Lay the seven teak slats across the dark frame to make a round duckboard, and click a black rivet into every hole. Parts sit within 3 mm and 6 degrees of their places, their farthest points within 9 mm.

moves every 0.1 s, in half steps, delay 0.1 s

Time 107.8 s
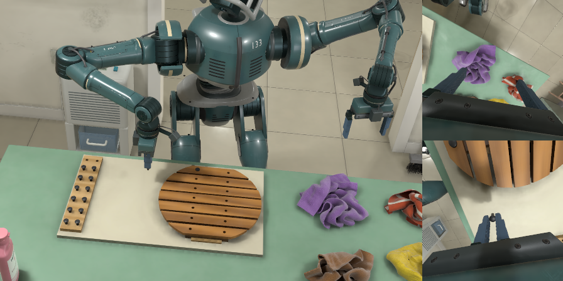C541 R476838608500600500493500400014e413771641 L634802615500600499598500519110e652737687

R610500503e581470413
R610500505
R612502509
R610502514
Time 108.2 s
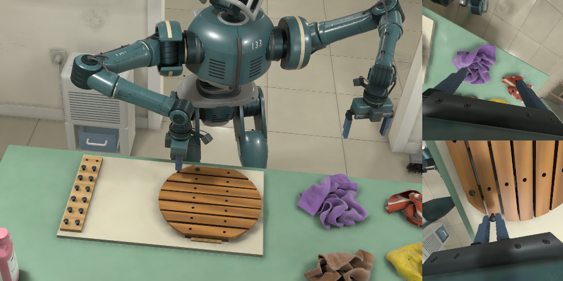C541 R500838608500600500492500400014e432766623 L634802615500600499598500519110e652738687

R610502517
R606502519e602488452
R598502521
R576500518
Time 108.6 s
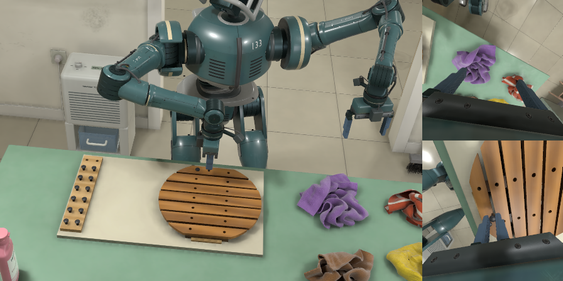C541 R523839612500600500492500400014e454764612 L634802615500600499598500519110e652737687

R549500513
R524500505
hold
R500500500
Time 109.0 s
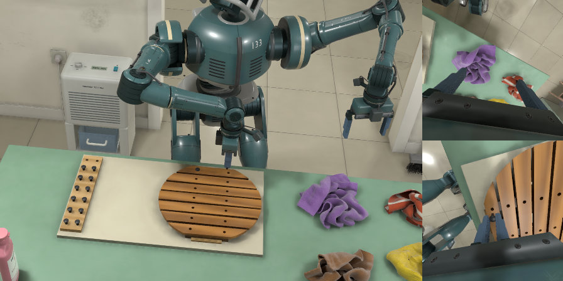C541 R533839614500600500492500400014e461764610 L634802615500600499598500519110e652737687

hold
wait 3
R502508499
R506514499
R506516499
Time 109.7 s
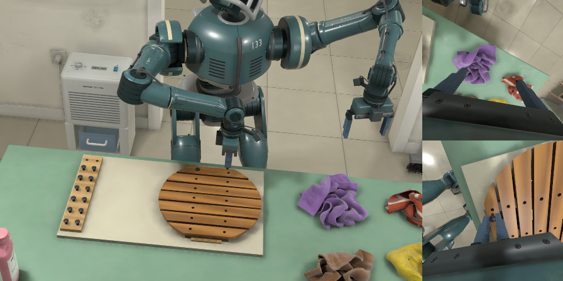C541 R533840614501600500492500400014e461765610 L634802615500600499598501519110e652737687

R504516500
R502516499
R500516500
R500518500
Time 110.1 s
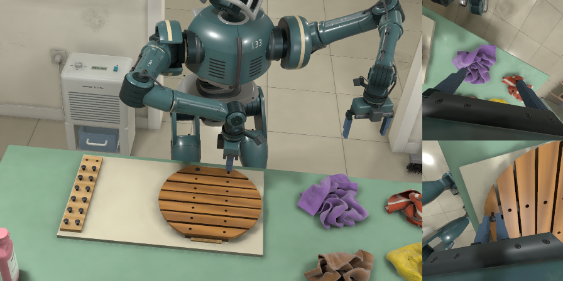C541 R534843614500600500492500400014e462767609 L634802615500600499598501519110e652737687

R500522500
R500518500
R500514500
hold
